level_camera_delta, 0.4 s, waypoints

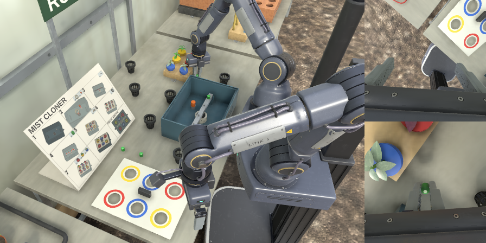R 100 976 1276, 0 100 0, 94 0 35, 14. L 42 699 391, 0 100 0, -22 0 97, 110. Base. Camera 1025, 2 72 69, 100 -3 0

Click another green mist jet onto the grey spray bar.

R503410471500517500486 L500500499500500500500 B500500500
